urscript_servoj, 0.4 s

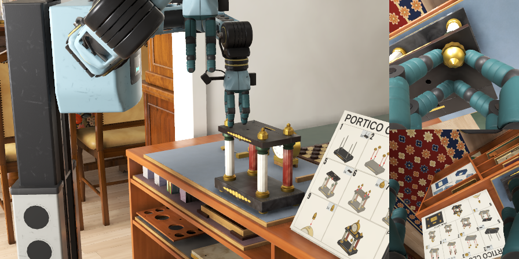R joints 128 72 -84 135 130 -110 -19, 269 -231 424, 0 0 -100, 0 100 0, 112, tips 19 -66 131, 19 66 131, -19 66 131, -19 -66 131. L joints 91 57 -97 131 -93 85 168, 355 165 207, 0 0 -100, -7 100 0, 18, tips 18 17 130, 19 -17 131, -19 -5 126, -19 5 126. Torso joints 747. Base. Camera 276 -1463 603, -2 97 -25, 100 1 -2
servoj([2.2400, 1.2639, -1.4665, 2.3645, 2.2738, -1.9143, -0.3320]) # right
rq_move(0) # right
set_thumb([0.019, -0.066, 0.131]) # right
set_index([0.019, 0.066, 0.131]) # right
set_middle([-0.019, 0.066, 0.131]) # right
set_ring([-0.019, -0.066, 0.131]) # right
servoj([1.5903, 0.9874, -1.6866, 2.2864, -1.6295, 1.4897, 2.9385]) # left
rq_move(214) # left
set_thumb([0.018, 0.017, 0.130]) # left
set_index([0.019, -0.017, 0.131]) # left
set_middle([-0.019, -0.005, 0.126]) # left
set_ring([-0.019, 0.005, 0.126]) # left
set_torso([0.747])
set_base([0.000, 0.000, 0.0000])

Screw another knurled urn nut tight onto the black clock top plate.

servoj([2.2416, 1.2656, -1.4651, 2.3682, 2.2762, -1.9139, -0.3297]) # right
servoj([1.6079, 0.9563, -1.7033, 2.2910, -1.6236, 1.4798, 2.5001]) # left
rq_move(248) # left
set_thumb([0.018, -0.004, 0.121]) # left
set_index([0.019, 0.015, 0.114]) # left
set_middle([-0.019, 0.012, 0.117]) # left
set_ring([-0.019, -0.012, 0.116]) # left
